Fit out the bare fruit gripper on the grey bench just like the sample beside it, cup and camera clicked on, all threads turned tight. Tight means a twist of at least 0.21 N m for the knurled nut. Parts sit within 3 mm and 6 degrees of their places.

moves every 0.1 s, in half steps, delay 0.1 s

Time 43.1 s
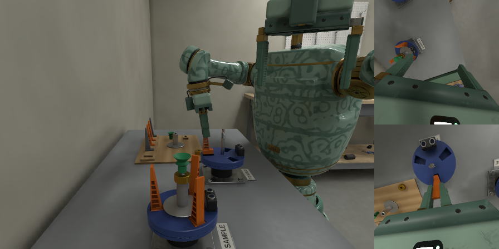C514 R512549412516599500503499400016e507497485 L543507341500600500582500443110e612472347

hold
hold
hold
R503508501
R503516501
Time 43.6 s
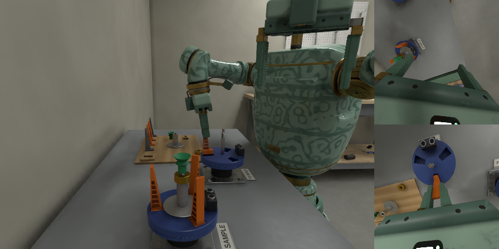C514 R512550412516599500503499400016e507497485 L543507341500600500582500443110e612472347

R501522502
R501520502
R501520502
R501516502
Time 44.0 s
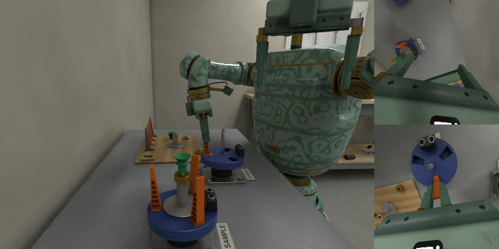C514 R512554412516599500504499400016e507499485 L543507341500600500582500443110e612472347

hold
hold
hold
L500500500
R500512500500500500516
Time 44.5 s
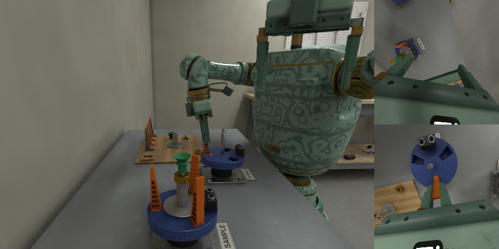C514 R512554412516599500503499400016e507500485 L543507341500600500582500443110e612472347

hold
R500512500
hold
R501494502
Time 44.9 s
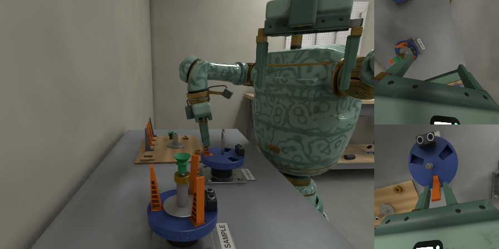C514 R512556412517599500504499400032e507501485 L543507341500600500582500443110e612472347

R501482502
R500466500
R500438500
R499416503
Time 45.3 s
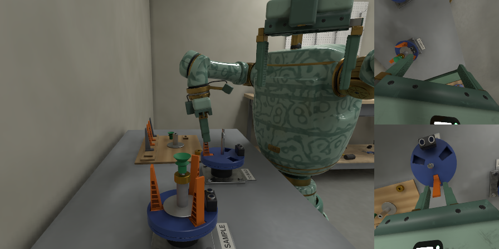C514 R512549412517599500503499400032e507496485 L543507341500600500582500443110e612472347

R494402509
R484404519501498502504
R463432543
R445470568500500504500
